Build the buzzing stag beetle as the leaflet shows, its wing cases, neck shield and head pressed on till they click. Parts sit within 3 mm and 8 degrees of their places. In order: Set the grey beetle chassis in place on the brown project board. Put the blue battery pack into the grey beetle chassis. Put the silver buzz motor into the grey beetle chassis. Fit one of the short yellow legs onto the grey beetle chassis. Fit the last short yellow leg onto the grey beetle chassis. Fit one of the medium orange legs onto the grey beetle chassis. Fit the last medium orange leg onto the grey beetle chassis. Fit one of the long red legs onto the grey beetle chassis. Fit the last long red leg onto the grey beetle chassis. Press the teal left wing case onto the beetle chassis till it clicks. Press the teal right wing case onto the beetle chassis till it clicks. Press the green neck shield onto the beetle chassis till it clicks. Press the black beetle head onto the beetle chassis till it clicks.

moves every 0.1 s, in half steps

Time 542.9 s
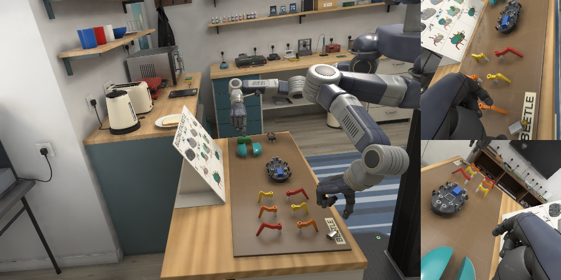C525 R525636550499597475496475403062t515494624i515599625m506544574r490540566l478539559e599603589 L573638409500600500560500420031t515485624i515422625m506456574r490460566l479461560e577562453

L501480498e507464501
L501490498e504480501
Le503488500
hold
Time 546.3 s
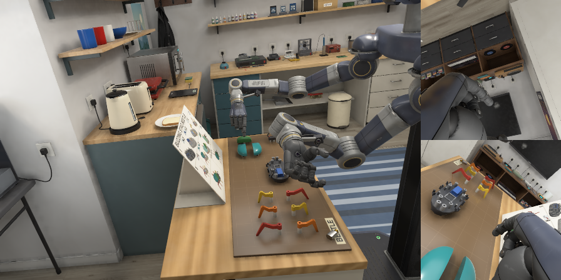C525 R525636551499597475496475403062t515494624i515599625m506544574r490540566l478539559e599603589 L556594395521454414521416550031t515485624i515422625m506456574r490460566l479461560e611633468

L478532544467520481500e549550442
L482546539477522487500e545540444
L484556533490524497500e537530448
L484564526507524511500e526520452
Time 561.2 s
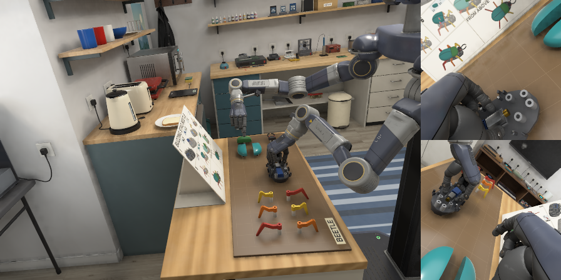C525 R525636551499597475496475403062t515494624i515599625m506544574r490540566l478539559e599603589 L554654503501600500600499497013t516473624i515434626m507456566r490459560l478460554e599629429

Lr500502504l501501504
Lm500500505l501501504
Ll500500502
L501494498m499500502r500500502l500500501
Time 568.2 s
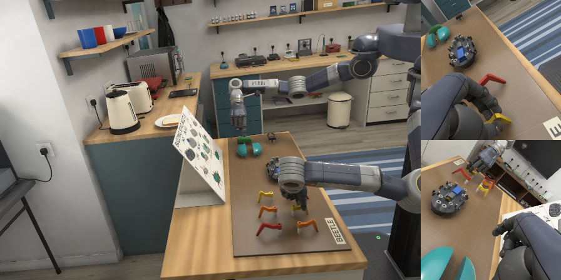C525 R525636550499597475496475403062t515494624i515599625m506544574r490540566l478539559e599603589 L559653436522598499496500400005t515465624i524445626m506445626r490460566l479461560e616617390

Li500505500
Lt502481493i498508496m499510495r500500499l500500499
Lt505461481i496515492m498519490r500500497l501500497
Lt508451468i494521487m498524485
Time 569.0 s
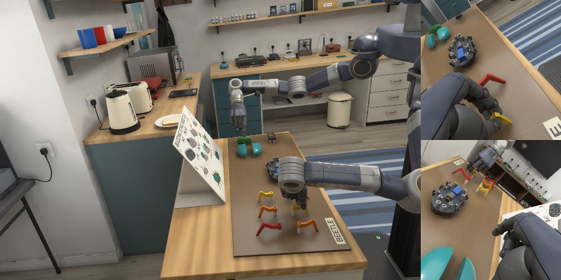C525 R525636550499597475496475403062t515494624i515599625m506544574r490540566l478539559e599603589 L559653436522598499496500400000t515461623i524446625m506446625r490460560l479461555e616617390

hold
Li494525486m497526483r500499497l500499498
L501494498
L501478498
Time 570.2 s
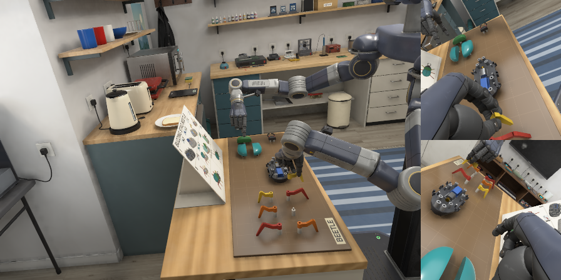C525 R525636550499597475496475403062t515494624i515599625m506544574r490540566l478539559e599603589 L562637461520598506517502401000t516462623i524447625m507447625r490458556l478458551e613616392

L513496602504474501500e483512525
L513496602504474501500e478510528
L514494601504476501500e472506529
L514494601503476502500
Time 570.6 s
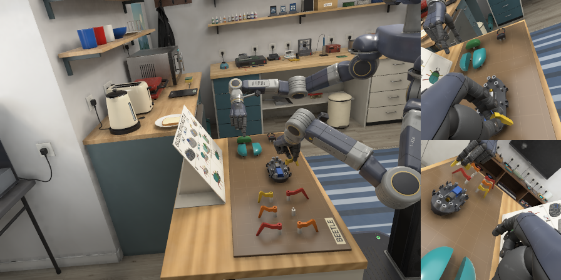C525 R525636550499597475496475403062t515494624i515599625m506544574r490540566l478539559e599603589 L564635484518598512535505406000t516462623i524447625m507447625r490458556l478458551e609619398

L514494601503474502500m497526482r500499500
L514498601506474502500
L512512594506476502500
L510536580503480502500e479510542
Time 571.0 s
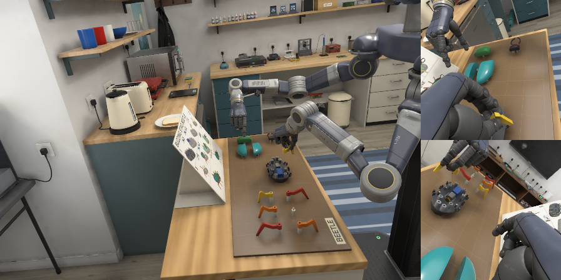C525 R525636551499597475496475403062t515494624i515599625m506544574r490540566l478539559e599603589 L567636506514597518551508414000t515462623i524447625m506447625r490457556l478458551e602621408

L509552556502486501500e495516529
L504560524e512522514
L502554504e519520505
L502538497e516512500
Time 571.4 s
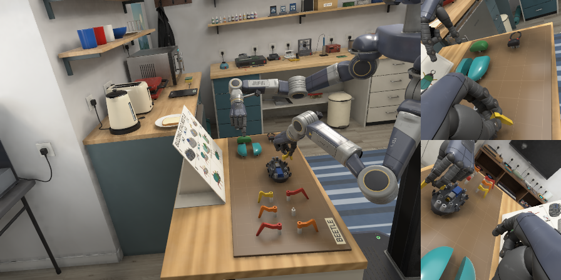C525 R525636551499597475496475403062t515494624i515599625m506544574r490540566l478539559e599603589 L567648512513597519555509417000t515462623i524447625m506447625r490457556l478458551e604626412

L502522497e506504499
L501510498
hold
hold
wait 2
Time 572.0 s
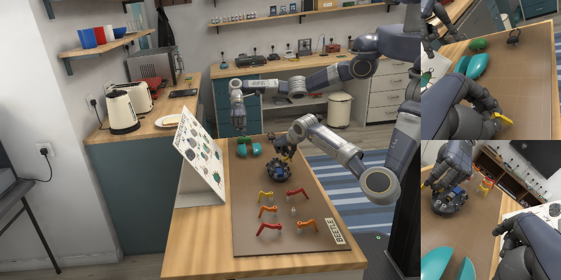C525 R525636551499597475496475403062t515494624i515599625m506544574r490540566l478539559e599603589 L567650511513597519555509417000t515462623i524447625m506447625r490457556l478458551e606627412

Lt507456471i494524486m497527481
L502502497
hold
hold
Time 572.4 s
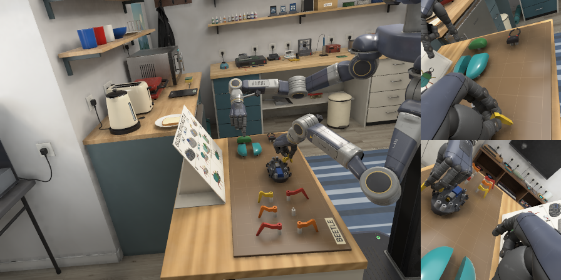C525 R525636551499597475496475403062t515494624i515599625m506544574r490540566l478539559e599603589 L567650511513597519555509417000t516462623i523446625m506447625r490457556l478458551e606627412

hold
L501502498503506502500
L501504498503512505500
L501508498
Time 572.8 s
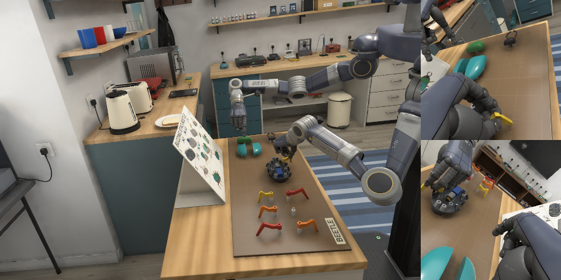C525 R525636551499597475496475403062t515494624i515599625m506544574r490540566l478539559e599603589 L567650511512597519550511414000t516462623i523446625m506448625r490457556l478458551e606627411

L501510498502504501500
L501512498
L501514498
L503514500
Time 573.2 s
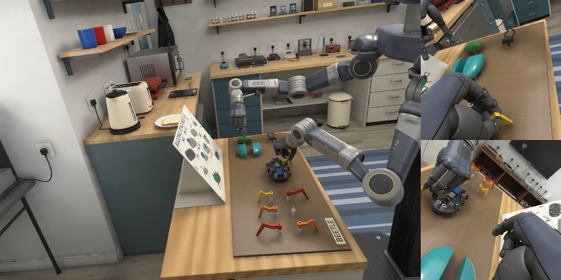C525 R525636551499597475496475403062t515494624i515599625m506544574r490540566l478539559e599603589 L567652511512597520549512414000t516462623i523446625m506448625r490457556l478458551e607628411

L503512500
L501508498
hold
hold
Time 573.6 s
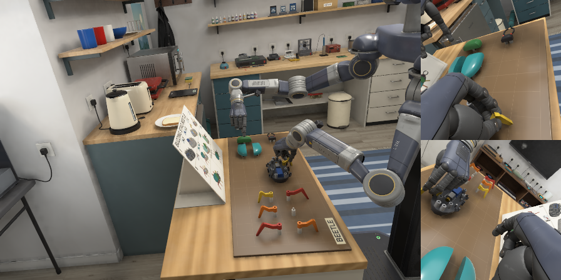C525 R525636551499597475496475403062t515494624i515599625m506544574r490540566l478539559e599603589 L567654511512597520549511414000t516462623i523446625m506448625r490457556l478458551e608629411

Lt503465482i496519491m498521487
Lt501487495i499507497m499508496
Lt500501500i500499500m500499500
Lt500502500i499498500m500498500
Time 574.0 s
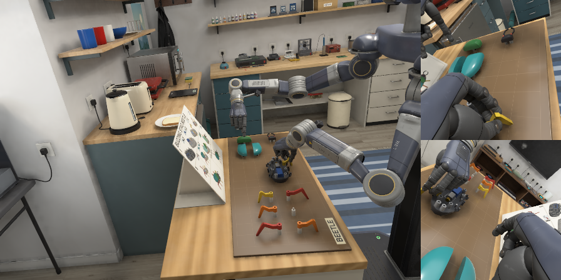C525 R525636551499597475496475403062t515494624i515599625m506544574r490540566l478539559e599603589 L567653511512597520549511414004t516464624i524445625m506446625r490457556l478458551e608629411

Lt500502500i500497500m500497500
Lt500503500i500496500m500496500
Lt500506500i500493500m500491500r500501502l501502502
Lt500504500m500493500r500502506l500501503
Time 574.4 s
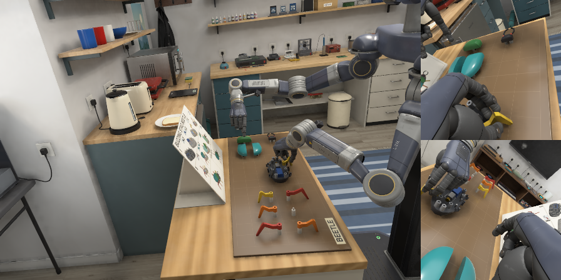C525 R525636551499597475496475403062t515494624i515599625m506544574r490540566l478539559e599603589 L567654511512597520549511414015t516469624i523439625m506439625r490458557l478459552e608629411

Lr500501504l501502505
Ll500501503
L503498500t499500501r500500502l501502503
L503482500l501501503
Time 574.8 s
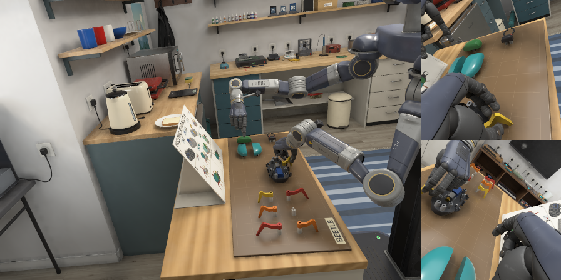C525 R525636551499597475496475403062t515494624i515599625m506544574r490540566l478539559e599603589 L567653511512597520549511414018t515470624i523437625m506437625r490459562l479461557e608629411

L501466496499500502500r500500502
L492462481498504503500r500500502
L479466463497510507500r500500502l500500501
L463474440493516512500l500500501e483462466
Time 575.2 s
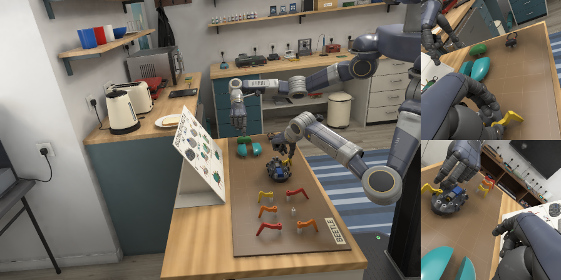C525 R525636551499597475496475403062t515494624i515599625m506544574r490540566l478539559e599603589 L564645506509598517544511411018t515470625i523437625m506437625r490459564l479461559e605625409

L452482423490522515500r500500501e487460462
L446484413491524518500r500501501e493462464
L446484411491524518500
L446484411491524518500
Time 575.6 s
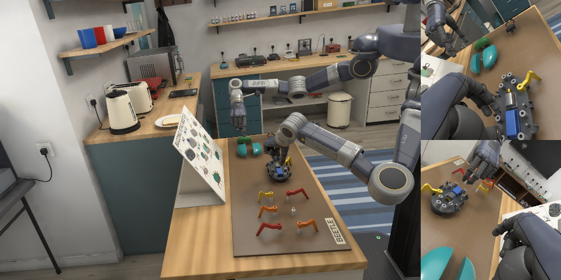C525 R525636550499597475496475403062t515494624i515599625m506544574r490540566l478539559e599603589 L551641486498600509526509404018t515470625i523437625m506437625r490460566l479461559e604618401

L446484411489524517500
L446486411488526518500
L448486412489526520500e491462480
L448494415491524518500e491466483
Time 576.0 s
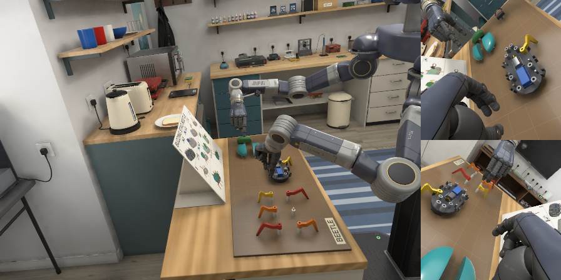C525 R525636550499597475496475403062t515494624i515599625m506544574r490540566l478539559e599603589 L538637467485599503506504400018t515470625i523437625m506437625r490460566l479461559e604611396

L453506421490522515500e490474490
L467528445493516512500e497492498
L483544471497508507500e502504501
L496542489
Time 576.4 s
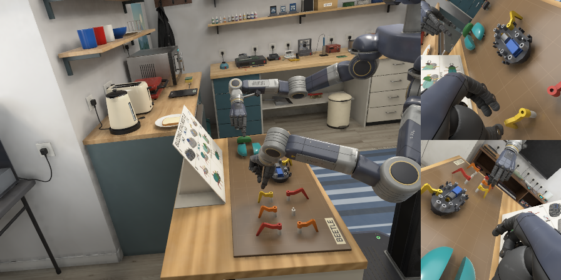C525 R525636550499597475496475403062t515494624i515599625m506544574r490540566l478539559e599603589 L531644456478598501496501400018t515470625i523437625m506437625r490460566l479461559e604610395

L501528498
L503516500
hold
hold
hold
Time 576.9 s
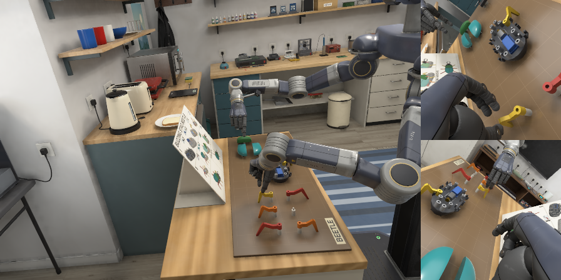C525 R525636550499597475496475403062t515494624i515599625m506544574r490540566l478539559e599603589 L531646456478598501497500400018t515470625i523437625m506437625r490460566l479461559e605612395

L502518501
L502534501
L502536501
L502526501
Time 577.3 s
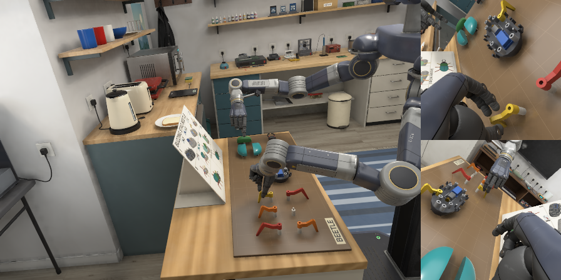C525 R525636550499597475496475403062t515494624i515599625m506544574r490540566l478539559e599603589 L531652456478598501497500400018t515470625i523437625m506437625r490460566l479461559e606614396

L503514500
hold
hold
hold
Lt500494500i500505500m500505500
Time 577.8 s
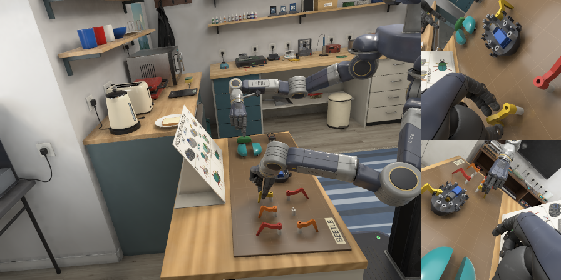C525 R525636550499597475496475403062t515494624i515599625m506544574r490540566l478539559e599603589 L531653456478598501497500400018t515470625i523437625m506437625r490460566l479461559e606615397

L502502501
Lt500494500i500505500m500505500
Lt500494500i500505500m500505500
Lt500494500i500505500m500505500
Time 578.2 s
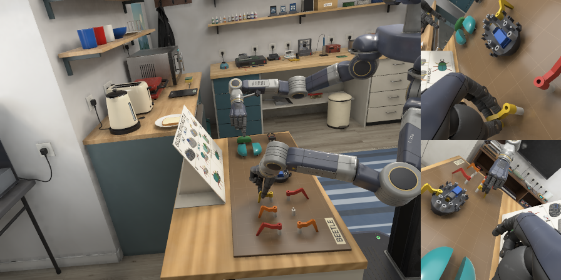C525 R525636550499597475496475403062t515494624i515599625m506544574r490540566l478539559e599603589 L531653457478598501497500400005t515463625i524443626m506443626r490460566l479461559e606615397

Lt500499500i500506500m500503500
Lt502479491i498510496m499509495r500500499l500499499
Lt506461478i496518491m499518489r500500497l500499498
Lt509449465i494524486m498524484l501500497
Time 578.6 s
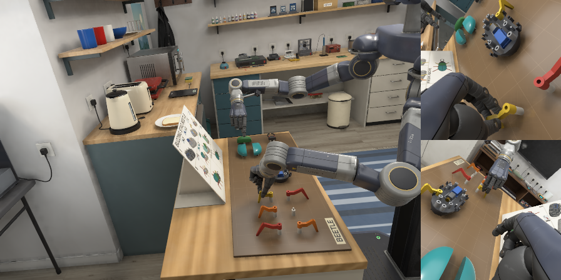C525 R525636550499597475496475403062t515494624i515599625m506544574r490540566l478539559e599603589 L531654457478598501497500400000t515460624i525445626m505445625r490460564l479461558e606615397

Lt509452466i494525486r500500497l501499497
Lt508452466r500500497
Li494526486l500500498
Lt508453467r500500497l500500498
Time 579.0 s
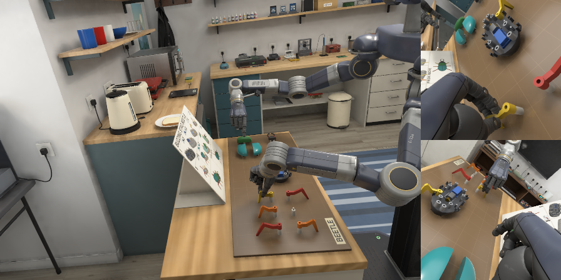C525 R525636550499597475496475403062t515494624i515599625m506544574r490540566l478539559e599603589 L531654456478598501497500400000t515460624i523445626m506445625r490460560l479460554e606615397

hold
Lm498525484r500499497l500499498
L503492500
L503476500
L504466511500504500500i495526485r500499499l500499498
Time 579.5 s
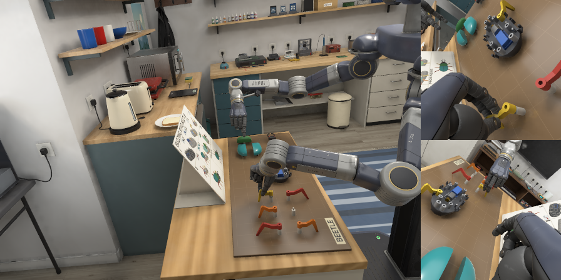C525 R525636550499597475496475403062t515494624i515599625m506544574r490540566l478539559e599603589 L531651456478598501497500400000t515460624i523445626m506445625r490459557l478459552e606614396

L506468531500510500500
L511476557503518500500e465478518
L516486579504528498500r499499499e458480530
L519492595504532498500e451482545
